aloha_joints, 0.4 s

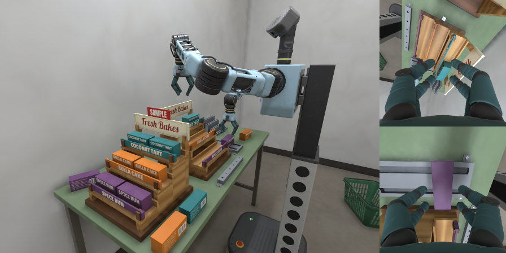R joints 85 43 -113 121 72 -70 -100, 355 -125 96, 0 0 -100, -100 -3 0, 57, tips 18 -37 131, 19 36 131, -19 37 131, -19 -36 131. L joints 103 69 -76 105 109 -101 -117, 443 280 408, 9 -22 -97, 93 38 0, 28, tips 19 22 131, 19 -22 131, -19 -22 131, -19 22 131. Torso joints 756. Base. Camera -95 1050 532, 52 -80 -31, -84 -55 0
[1.803, 1.203, -1.332, 1.835, 1.900, -1.767, -2.034, 0.25, 0.019, 0.022, 0.131, 0.019, -0.022, 0.131, -0.019, -0.022, 0.131, -0.019, 0.022, 0.131, 1.478, 0.747, -1.964, 2.110, 1.264, -1.218, -1.738, 0.51, 0.018, -0.037, 0.131, 0.019, 0.036, 0.131, -0.019, 0.037, 0.131, -0.019, -0.036, 0.131, 0.756, 0.000, 0.000, 0.000]

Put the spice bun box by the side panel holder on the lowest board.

[1.797, 1.208, -1.335, 1.843, 1.897, -1.759, -2.035, 0.24, 0.019, 0.022, 0.131, 0.019, -0.022, 0.131, -0.019, -0.022, 0.131, -0.019, 0.022, 0.131, 1.393, 0.706, -2.020, 2.018, 1.174, -1.122, -1.730, 0.46, 0.018, -0.036, 0.131, 0.019, 0.035, 0.131, -0.019, 0.036, 0.131, -0.019, -0.035, 0.131, 0.759, 0.000, 0.000, 0.000]
